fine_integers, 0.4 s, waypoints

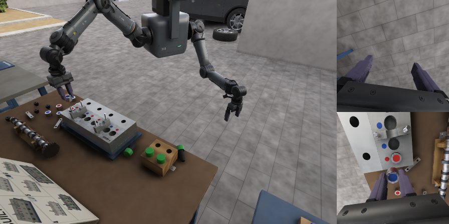R 307 -754 1026, 0 0 -100, 44 -90 0, 29. L 615 183 732, 0 0 -100, 0 100 0, 94. Base. Camera 1232 -703 1526, -68 40 -61, 50 86 1
30682,-75415,102635,-30592,-7100,36,2944,61475,18313,73199,1,31415,15,9400,0,0,0

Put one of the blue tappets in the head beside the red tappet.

36814,-74097,101698,-30604,-7113,-2,40,61477,18307,73204,1,31416,0,9400,-3,9,-1
